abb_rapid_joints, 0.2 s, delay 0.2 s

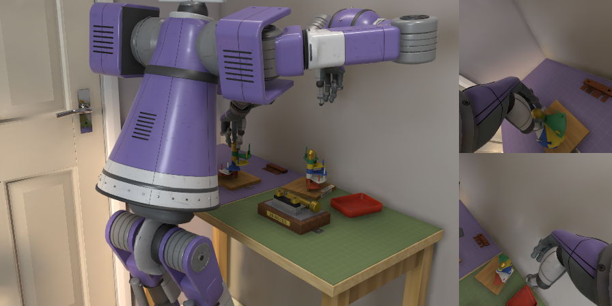R joints 116 61 -97 133 60 -78 76, 430 -171 1106, 0 0 -100, 100 0 0, 35, tips 15 22 124, 24 72 125, 7 72 125, -10 40 66. L joints 99 25 -113 113 57 -102 154, 404 115 928, 0 0 -100, -51 -86 0, 21, tips 15 -27 124, 24 -62 126, 6 -64 125, -10 -40 66. Torso joints 506. Base. Camera -917 -731 1420, 79 52 -32, 55 -83 1
T_ROB_R: MoveAbsJ [115.7,60.6,-97.1,132.6,59.8,-77.6,76.2], vmax, fine, tool0;
T_ROB_R: g_MoveTo 35.4;
T_ROB_R: Set_thumb [15.4,21.6,124.1];
T_ROB_R: Set_index [23.7,72.0,125.3];
T_ROB_R: Set_middle [6.7,72.0,125.1];
T_ROB_R: Set_ring [-9.7,40.3,66.1];
T_ROB_L: MoveAbsJ [98.5,24.9,-113.2,113.4,56.7,-102.1,153.7], vmax, fine, tool0;
T_ROB_L: g_MoveTo 20.8;
T_ROB_L: Set_thumb [14.8,-26.7,124.3];
T_ROB_L: Set_index [23.9,-61.7,126.1];
T_ROB_L: Set_middle [6.0,-63.5,125.2];
T_ROB_L: Set_ring [-9.9,-40.2,66.1];
Set_torso [506.1];
Set_base [0.0,0.0,0.0];

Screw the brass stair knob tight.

T_ROB_R: MoveAbsJ [115.8,60.6,-97.1,132.7,59.8,-77.7,76.2], vmax, fine, tool0;
T_ROB_R: g_MoveTo 35.2;
T_ROB_R: Set_thumb [15.3,22.1,123.8];
T_ROB_R: Set_index [23.6,72.0,125.2];
T_ROB_R: Set_middle [6.7,72.7,125.1];
T_ROB_R: Set_ring [-9.7,40.3,66.2];
T_ROB_L: MoveAbsJ [104.9,34.9,-123.9,126.5,34.4,-82.4,125.1], vmax, fine, tool0;
T_ROB_L: g_MoveTo 2.5;
T_ROB_L: Set_thumb [16.0,-41.9,120.3];
T_ROB_L: Set_index [22.3,-55.3,122.8];
T_ROB_L: Set_middle [6.0,-56.3,122.1];
T_ROB_L: Set_ring [-9.9,-40.2,62.0];
Set_base [-0.1,0.0,0.0];
